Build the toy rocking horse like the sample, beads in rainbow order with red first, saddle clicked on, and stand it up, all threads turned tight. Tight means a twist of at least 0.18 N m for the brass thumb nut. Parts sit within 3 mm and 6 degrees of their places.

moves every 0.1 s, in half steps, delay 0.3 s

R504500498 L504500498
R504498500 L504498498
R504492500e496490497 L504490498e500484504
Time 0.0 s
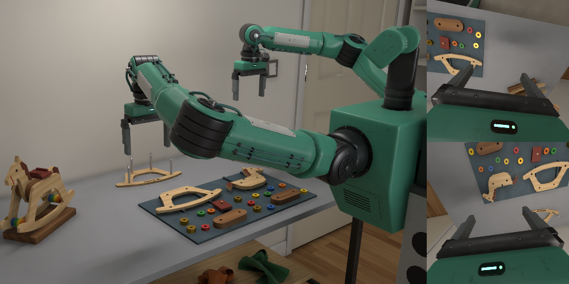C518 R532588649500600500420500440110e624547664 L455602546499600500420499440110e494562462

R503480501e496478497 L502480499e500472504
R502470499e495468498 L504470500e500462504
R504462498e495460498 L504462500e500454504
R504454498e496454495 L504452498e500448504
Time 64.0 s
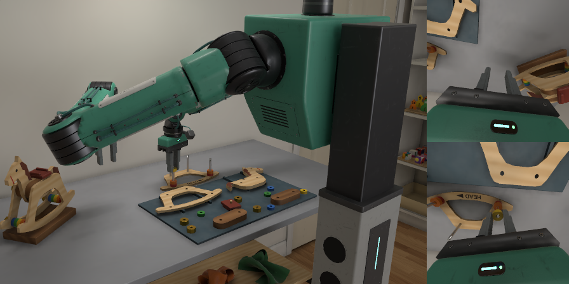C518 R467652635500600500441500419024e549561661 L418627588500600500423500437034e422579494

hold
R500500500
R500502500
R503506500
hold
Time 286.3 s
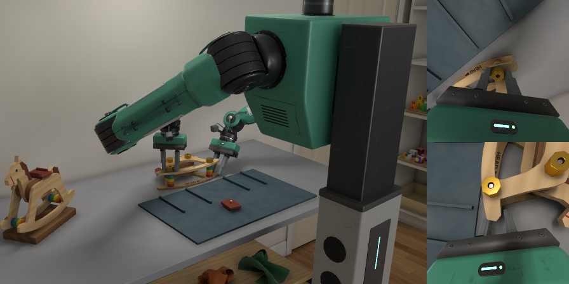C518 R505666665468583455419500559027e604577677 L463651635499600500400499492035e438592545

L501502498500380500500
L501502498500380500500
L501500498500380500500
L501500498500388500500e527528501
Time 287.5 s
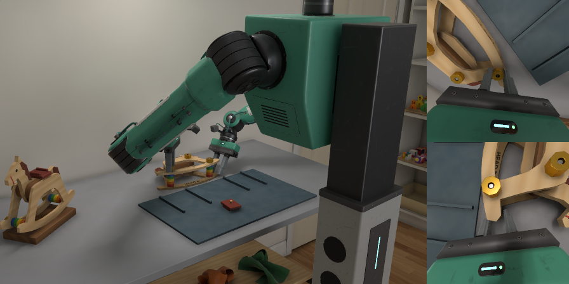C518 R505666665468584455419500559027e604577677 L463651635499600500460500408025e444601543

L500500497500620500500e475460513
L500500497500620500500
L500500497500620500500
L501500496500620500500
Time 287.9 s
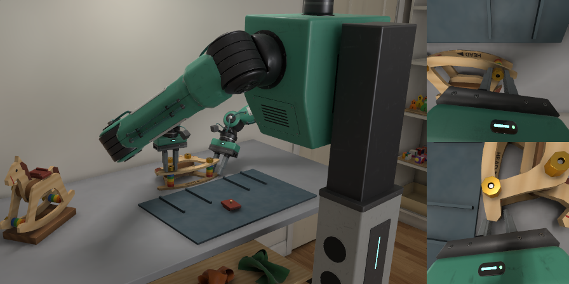C518 R505667665468583455419500559027e604577677 L463651635499600500404499471025e439593544

L501500496500620500500e483464512
L500500497500620500500
L500500497500620500500
L500500497500620500500
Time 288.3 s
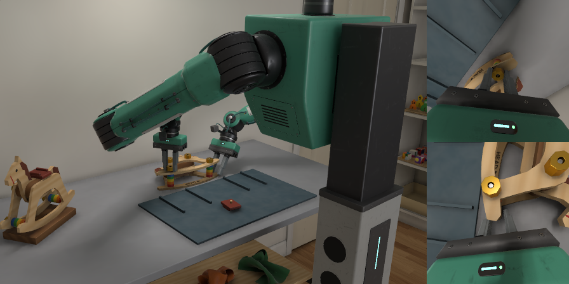C518 R505667665468583455419500559027e604577677 L463651635499600500416499554025e435587546

L500500497500620500500e489468514
L500500497500618500500
L500500497500620500500
L500500497500620500500
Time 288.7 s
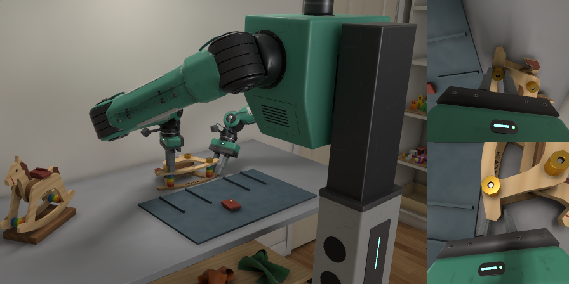C518 R505667665468583455419500559027e604577677 L463651635499600500486500599025e432581548

L500500497500620500500e492468514
L500500497500620500500
L501500496500620500500
L502500497500612500500
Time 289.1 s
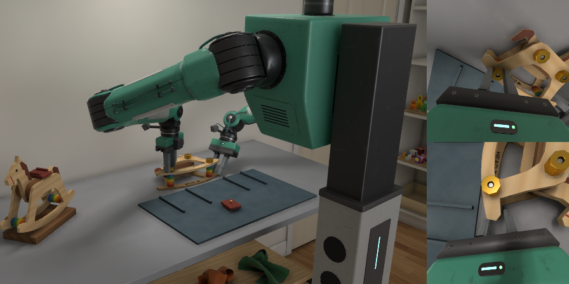C518 R505667665468583455419500559027e604577677 L463651635499600500566500575025e431575550

L501500498498572499500
L501500498498528499500
hold
L501500498500500500500
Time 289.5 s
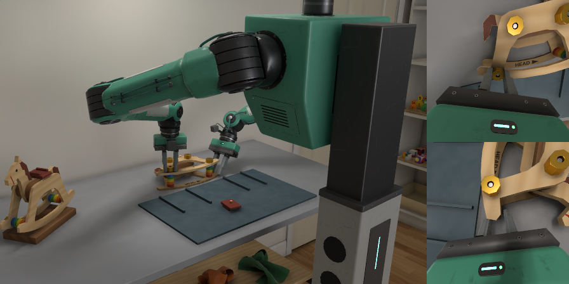C518 R505667665468583455419500559027e604577677 L463651635499600500599501512025e430571551

L501500498500492500510
L501500498500452500500
L501502498500408500500e504510498
L500502497500386500500
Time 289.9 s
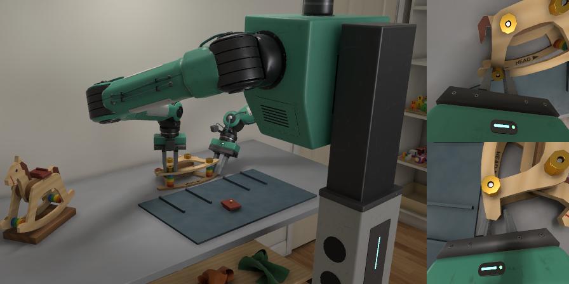C518 R505666665468584455419500559027e604577677 L463651635499600500599501512035e430572551

L500500497500382500500
L501502498500380500500
L501502498499380502500
L501502498499380502500
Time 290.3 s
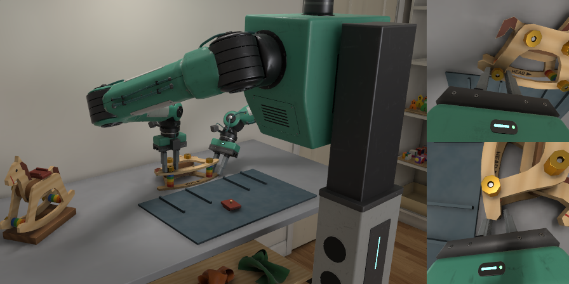C518 R505666665468583455419500559027e604577677 L463651635499600500566500575035e431575550

L501500498502380501500e508520496
L501500498502380501500
L498500499500382500500
L501502498500380500500
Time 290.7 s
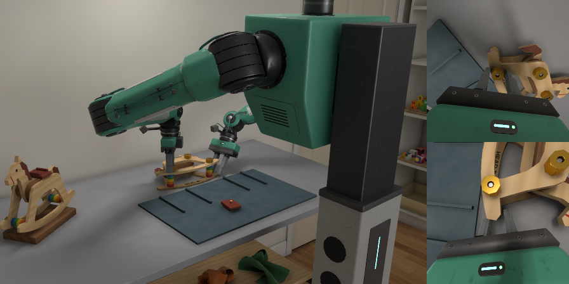C518 R505667665468583455419500559027e604577677 L463651635499600500485500599035e433581548

L501502498500380500500
L501502498499380502500
L500502497499380502500e514524498
L501500498502380501500
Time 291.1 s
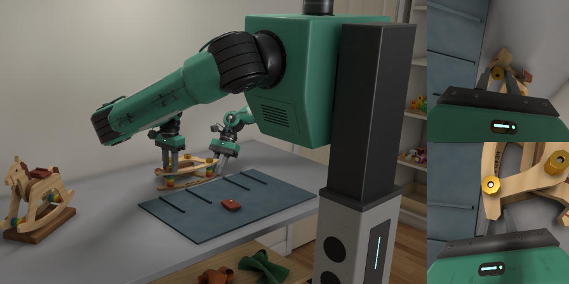C518 R505667665468583455419500559027e604577677 L463651635499600500415499553035e435587546

L501500498502382501500
L501500498500382500500
L500502500500380500500
L500502500500380500500e522528497
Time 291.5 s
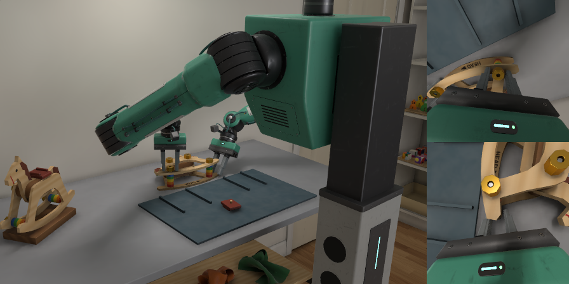C518 R505667665468583455419500559027e604577677 L463651635499600500404499471035e439593544

L501502498502380501500
L501500498502380501500
L501500498500388500500
L498500499500428500500
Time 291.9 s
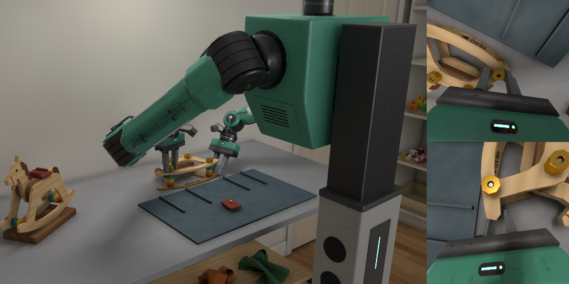C518 R505666665468583455419500559027e604577677 L463651635499600500450499413035e443598544

L500502497502480501481
L500502497502544501500e482480504
L500502497500592500500
L501500498500616500500
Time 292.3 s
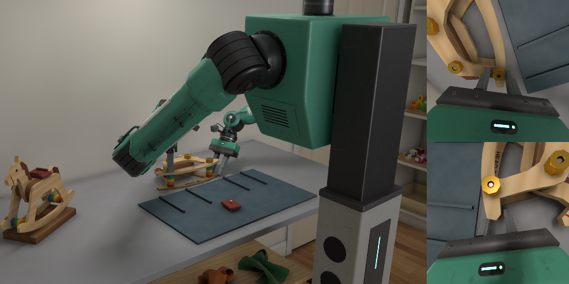C518 R505666665468583455419500559027e604577677 L463651635499600500511500401031e448605543

L501502498500620500500
L501502498500620500500e470458512
L501502498500620500500
L500502497500620500500
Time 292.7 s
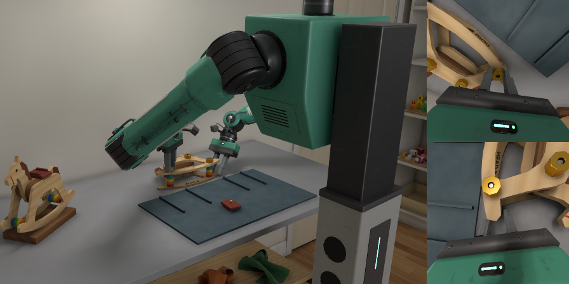C518 R505666665468584455419500559027e604577677 L463651635499600500441500419025e443599543

L500502497500620500500
L501502498499620502500
L502502497500620500500e482462514
L502502497500620500500
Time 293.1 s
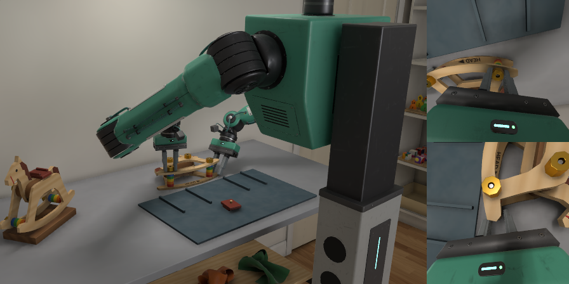C518 R505667665468583455419500559027e604577677 L463651635499600500400499492025e437591545

L500502497500618500500
L500502497500618500500
L501502496500620500500
L501502496500620500500e489466514
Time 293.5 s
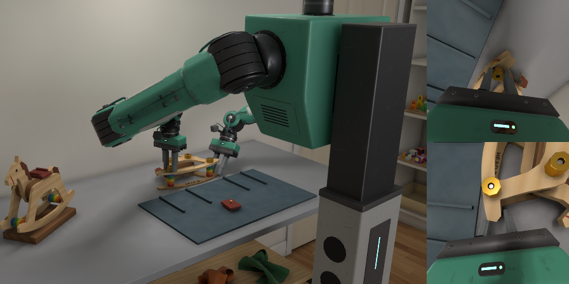C518 R505667665468583455419500559027e604577677 L463651635499600500429499571025e434585547

L501502496500620500500
L500502497500620500500
L500502497500620500500
L500502497500620500500
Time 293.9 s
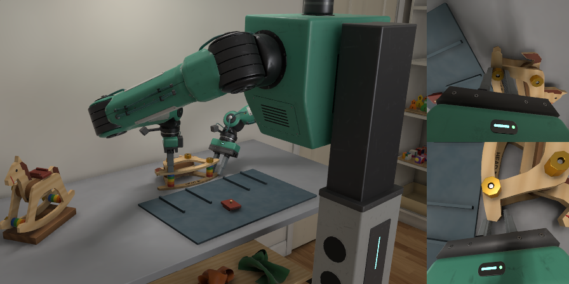C518 R505666665468583455419500559027e604577677 L463651635499600500507500600025e432578548

L500502497500620500500e493472512
L501502496500620500500
L499502494500612500500
L498502496500572500500
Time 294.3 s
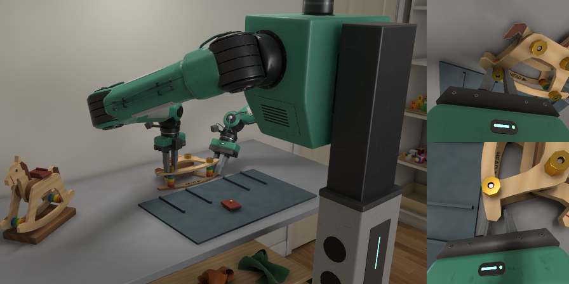C518 R505667665468583455419500559027e604577677 L463651635499600500580501559025e430574550

L500500497500530500500
hold
hold
L500500497500450500510
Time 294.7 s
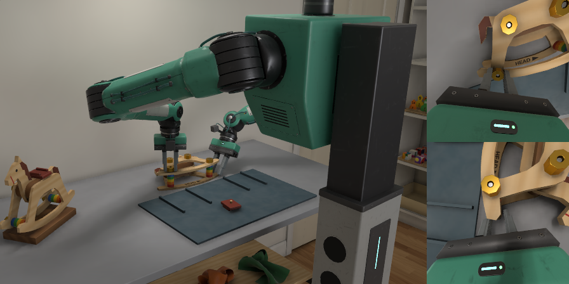C518 R505667665468583455419500559027e604577677 L463651635499600500600501510025e430571551

L500500497500402500500e504512498
L501500498500378500500
L500502500500378500500
L501502498500378500500
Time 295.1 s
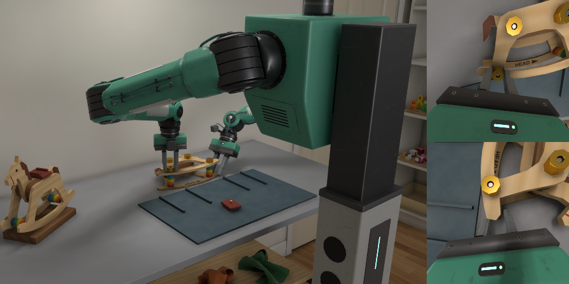C518 R505666665468583455419500559027e604577677 L463651635499600500591501542035e430573550

L501502498499378502500
L501500498499378502500e508518499
L501500498500378500500
L501500498502378501500
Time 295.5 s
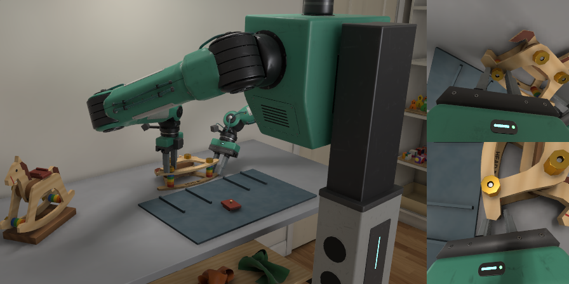C518 R505666665468583455419500559027e604577677 L463651635499600500537500593035e431577549

L500502497500378500500
L501502498500378500500
L500502500500378500500
L501502498499378502500e514524498
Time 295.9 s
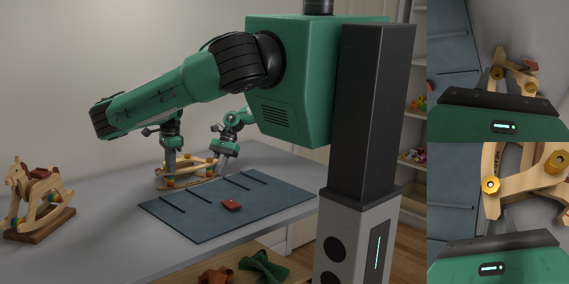C518 R505666665468583455419500559027e604577677 L463651635499600500442499582035e433583547

L500502497499378502500
L500500500502378501500
L501502498502378501500
L501500498500378500500
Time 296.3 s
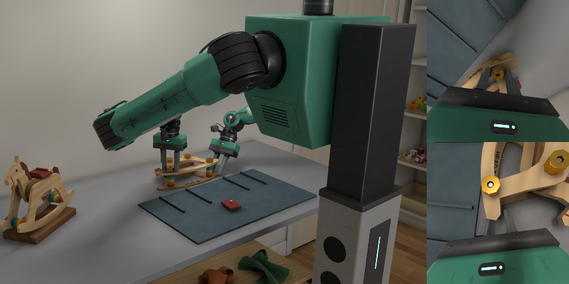C518 R505667665468583455419500559027e604577677 L463651635499600500400499508035e437589546

L501500498500386500500e521526499
L501502498500426500500
L500502497502480501481
L500502497500544500500
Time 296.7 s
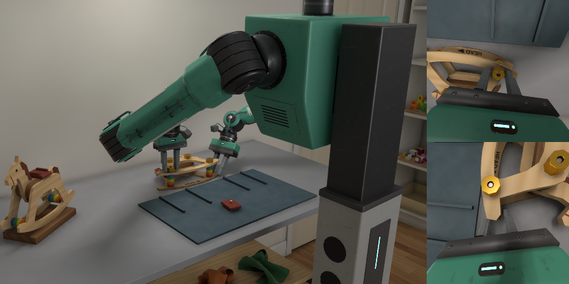C518 R505666665468584455419500559027e604577677 L463651635499600500429499429035e441597544

L498500499500594500500
L500500497500618500500
L500500497500622500500e476460512
L500500497500622500500
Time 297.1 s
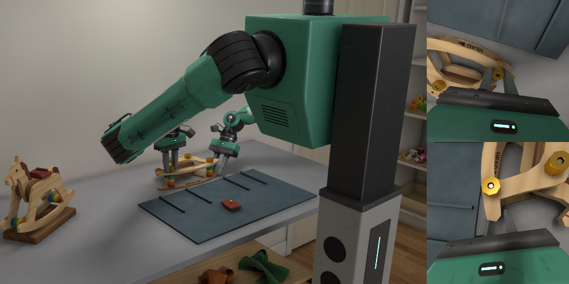C518 R505666665468583455419500559027e604577677 L463651635499600500416499445025e440595544

L500500497500622500500
L500500497500622500500
L500500497500622500500e483462512
L500500497500622500500
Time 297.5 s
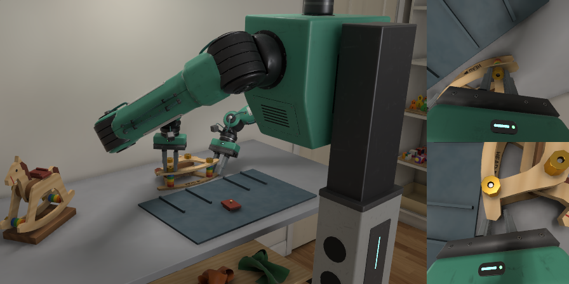C518 R505667665468583455419500559027e604577677 L463651635499600500404499529025e436588546

L500500497498622499500
L500500497498624499500
L500500497498624499500
L502500497500622500500e490468513
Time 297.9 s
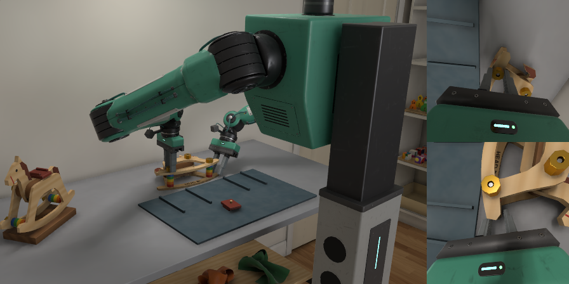C518 R505666665468583455419500559027e604577677 L463651635499600500461499592025e433582547

L502500497500622500500
L501500498498622499500
L501500498498622499500
L501500498500622500500e495472514
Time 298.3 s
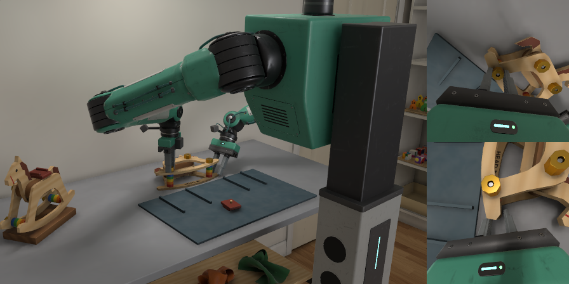C518 R505667665468584455419500559027e604577677 L463651635499600500537500593025e431578549

L501500498500614500500
L501500498500574500500
L501500498500530500500
hold
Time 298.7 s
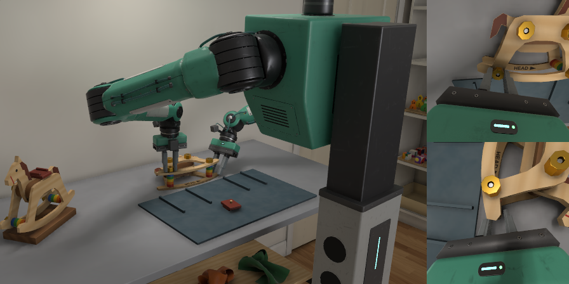C518 R505667665468584455419500559027e604577677 L463651635499600500597501522025e430571551

hold
L501500498500450500510
L501500498500402500500
L501500498500380500500e505518496
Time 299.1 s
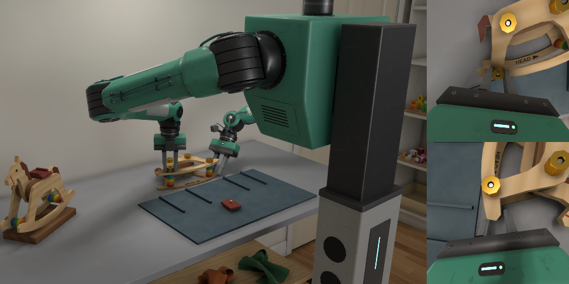C518 R505666665468584455419500559027e604577677 L463651635499600500600501509025e430571551

L500502497500378500500
L498502499500378500500
L500502497500378500500
L501500498499378502500
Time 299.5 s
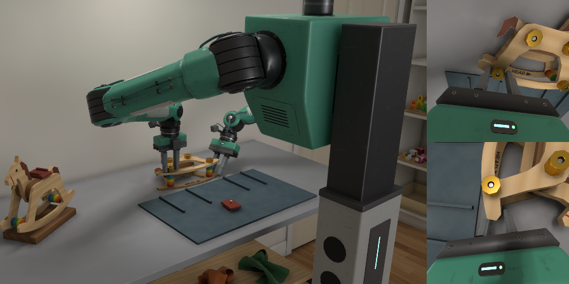C518 R505667665468583455419500559027e604577677 L463651635499600500565500576035e430575550

L501502498499378502500e510520497
L501502498502378501500
L501500498502378501500
L501500498500378500500
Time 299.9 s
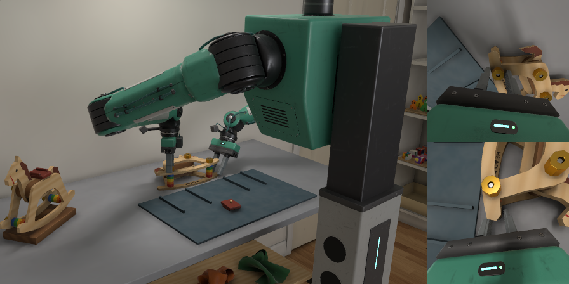C518 R505666665468584455419500559027e604577677 L463651635499600500483500599035e432580548

L500500500500378500500
L501502498499376502500e514524498
L501502498500376500500
L500502500500378500500
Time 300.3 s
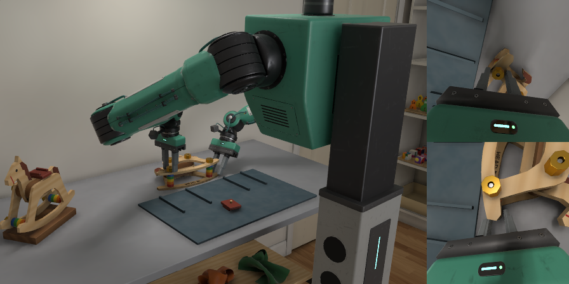C518 R505666665468583455419500559027e604577677 L463651635499600500413499550035e435587546

L500502497500378500500
L501500498502378501500
L501500498502386501500
L501500498500426500500e512514501
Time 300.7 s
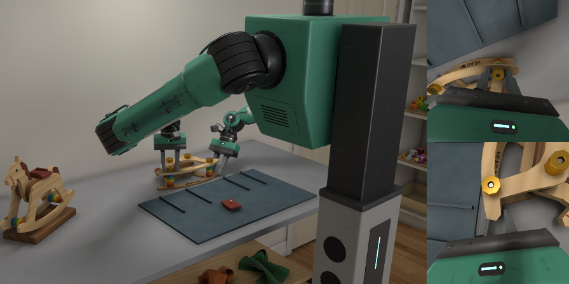C518 R505666665468583455419500559027e604577677 L463651635499600500407499464035e439593545

L500502497500480500481
L498502499500544500500
L500502497500594500500
L501500498500618500500
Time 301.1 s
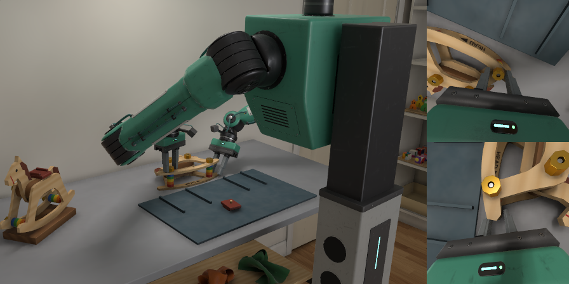C518 R505667665468583455419500559027e604578677 L463651635499600500437500422034e441597544

L501500498500622500500e477460513
L501500498500622500500
L500502497500622500500
L500502497500622500500
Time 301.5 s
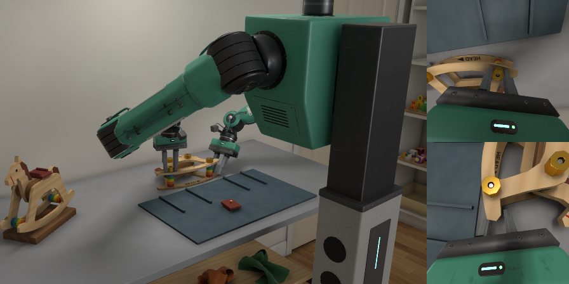C518 R505666665468584455419500559027e604577677 L463651635499600500401499486025e437591545

L501502496500622500500e485464513
L501502496500622500500
L501502496500624500500
L500502497500622500500
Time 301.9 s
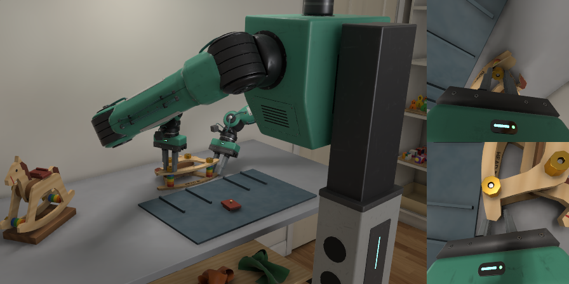C518 R505666665468583455419500559027e604577677 L463651635499600500426499567025e434584547

L500502497500622500500
L500500497500624500500e492468514
L500500497498622499500
L501500496498622499500
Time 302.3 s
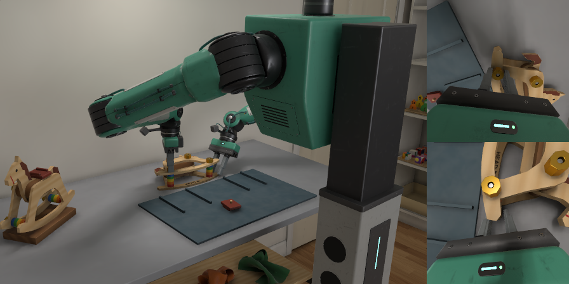C518 R505667665468583455419500559027e604577677 L463651635499600501504500600025e432579548

L501500496500622500500e495474514
L500500497500622500500
L500500497500614500500
L500500497500574500500
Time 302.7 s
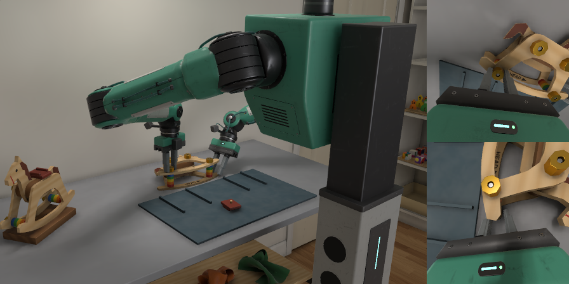C518 R505667665468583455419500559027e604577677 L463651635499600500580501560025e430573550

L501500498500530500500
hold
hold
L501500498500452500510e502502501
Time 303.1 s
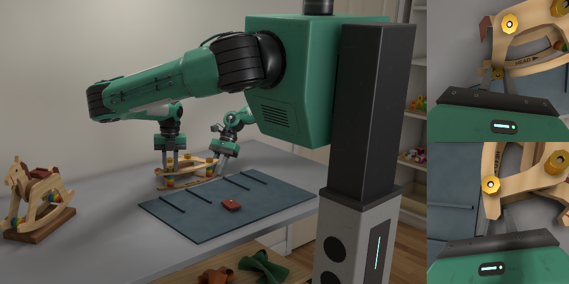C518 R505667665468583455419500559027e604577677 L463651635499600500600501510025e430571551

L501500498500402500500
L501500498500380500500
L500502497500378500500
L500502497500378500500
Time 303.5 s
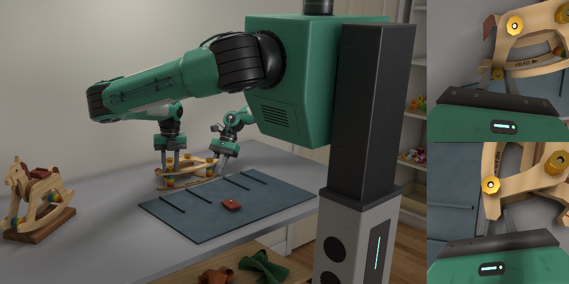C518 R505666665468583455419500559027e604577677 L463651635499600500595501531035e430571551

L501502498499378502500e507518498
L501500498499378502500
L500500500500378503500
L501502498502378501500
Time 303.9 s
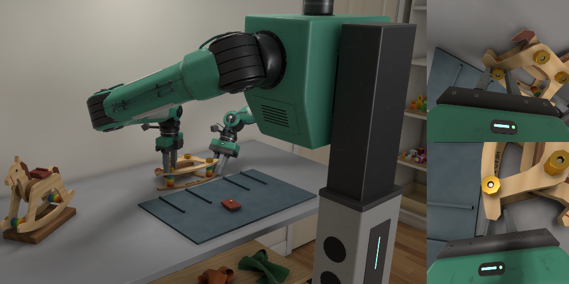C518 R505667665468584455419500559027e604577677 L463651635499600500526500596035e431577549

L501502498502376501500
L500502497500378500500e511522496
L501502498500378500500
L501500498500378500500
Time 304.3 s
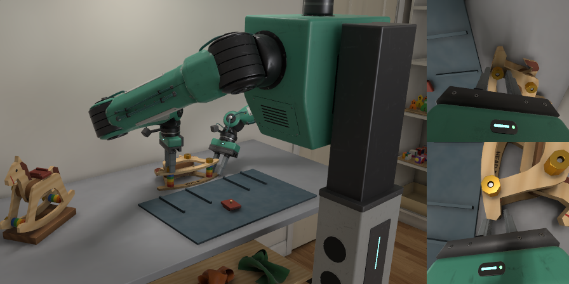C518 R505666665468583455419500559027e604577677 L463651635499600500442499582035e433583547

L501500498500378500500
L498500499500378500500
L501502498500378500500
L501502498502378501500e520528497
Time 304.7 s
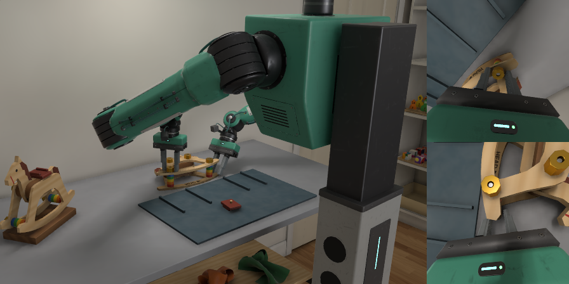C518 R505667665468583455419500559027e604577677 L463651635499600500400499508035e436589545

L501502498500386503500
L500500500500426500500
L501500498500478500486
L500502497500542500500
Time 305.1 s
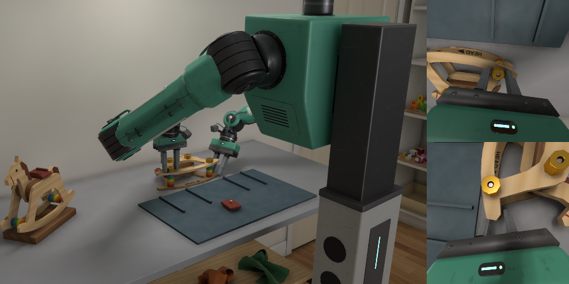C518 R505666665468584455419500559027e604577677 L463651635499600500429499429035e441596544

L500502497500590500500
L500502497500612500500e477462510
L500502497500618500494
L500502497500618500500
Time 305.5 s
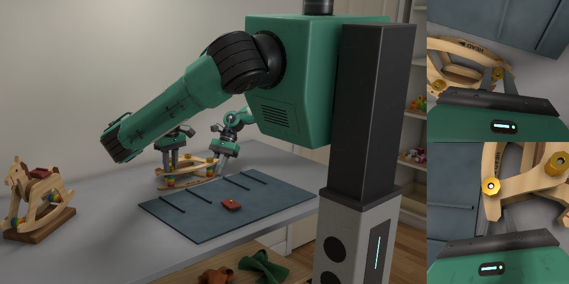C518 R505666665468583455419500559027e604577677 L463651635499600500423499436026e441596544

L500502497500618500500
L498502496500616500500e481464511
L498502496500616500500
L498502496500616500500
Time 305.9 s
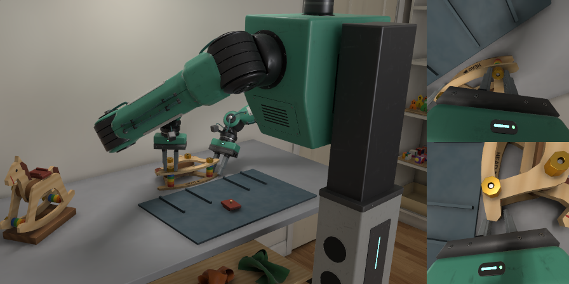C518 R505667665468583455419500559027e604577677 L463651635499600500403499525025e436588546

L500502497500610500500
L500502497500572500500
hold
hold
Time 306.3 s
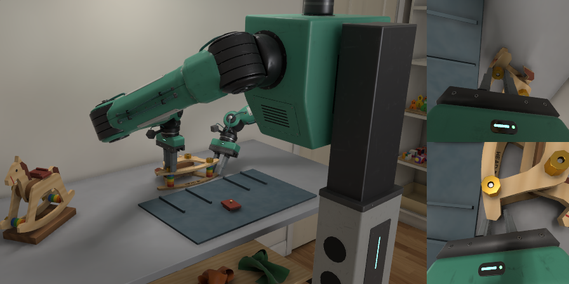C518 R505667665468583455419500559027e604577677 L463651635499600500444499583025e433583547

hold
L500502497500546500500
L500502497500584500500e493474512
L500502497500568500500
